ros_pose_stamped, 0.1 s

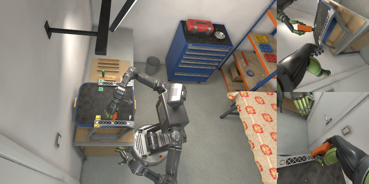R 506 -3 1222, -1 0 -100, 66 75 -1, 34, tips 26 24 124, 20 74 126, 3 71 125, -12 66 121, -27 68 109. L 488 305 1166, 58 0 -81, 2 100 1, 73, tips 15 -3 125, 21 -91 126, 4 -91 125, -13 -91 122, -27 -92 108. Base. Camera 567 560 2486, -19 -50 -84, -98 15 13
right_pose: {position: {x: 0.5064, y: -0.0035, z: 1.2223}, orientation: {x: -0.353, y: -0.936, z: 0.002, w: 0.004}}
right_gripper: {position: 0.0338}
right_thumb: {thumb_x: 0.0258, thumb_y: 0.0237, thumb_z: 0.1238}
right_index: {index_x: 0.0200, index_y: 0.0735, index_z: 0.1257}
right_middle: {middle_x: 0.0027, middle_y: 0.0714, middle_z: 0.1248}
right_ring: {ring_x: -0.0123, ring_y: 0.0656, ring_z: 0.1214}
right_little: {little_x: -0.0274, little_y: 0.0677, little_z: 0.1090}
left_pose: {position: {x: 0.4884, y: 0.3050, z: 1.1657}, orientation: {x: 0.011, y: 0.952, z: 0.003, w: 0.306}}
left_gripper: {position: 0.0732}
left_thumb: {thumb_x: 0.0146, thumb_y: -0.0026, thumb_z: 0.1245}
left_index: {index_x: 0.0213, index_y: -0.0909, index_z: 0.1255}
left_middle: {middle_x: 0.0039, middle_y: -0.0907, middle_z: 0.1255}
left_ring: {ring_x: -0.0126, ring_y: -0.0913, ring_z: 0.1215}
left_little: {little_x: -0.0273, little_y: -0.0923, little_z: 0.1081}
base: {forward: 0.0000, left: 0.0000, turn_left: 0.000}

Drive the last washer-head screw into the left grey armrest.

right_pose: {position: {x: 0.5093, y: -0.0035, z: 1.2419}, orientation: {x: -0.369, y: -0.929, z: 0.002, w: 0.004}}
right_gripper: {position: 0.0188}
right_thumb: {thumb_x: 0.0207, thumb_y: 0.0647, thumb_z: 0.1058}
right_index: {index_x: 0.0202, index_y: 0.0444, index_z: 0.1157}
right_middle: {middle_x: 0.0036, middle_y: 0.0606, middle_z: 0.1212}
right_ring: {ring_x: -0.0123, ring_y: 0.0602, ring_z: 0.1203}
right_little: {little_x: -0.0273, little_y: 0.0676, little_z: 0.1090}
left_pose: {position: {x: 0.4881, y: 0.3052, z: 1.1658}, orientation: {x: 0.011, y: 0.952, z: 0.004, w: 0.306}}
left_gripper: {position: 0.0729}
left_thumb: {thumb_x: 0.0146, thumb_y: -0.0018, thumb_z: 0.1247}
left_index: {index_x: 0.0214, index_y: -0.0909, index_z: 0.1255}
left_middle: {middle_x: 0.0039, middle_y: -0.0909, middle_z: 0.1255}
left_ring: {ring_x: -0.0126, ring_y: -0.0907, ring_z: 0.1214}
left_little: {little_x: -0.0273, little_y: -0.0921, little_z: 0.1079}
base: {forward: 0.0002, left: 0.0000, turn_left: 0.000}
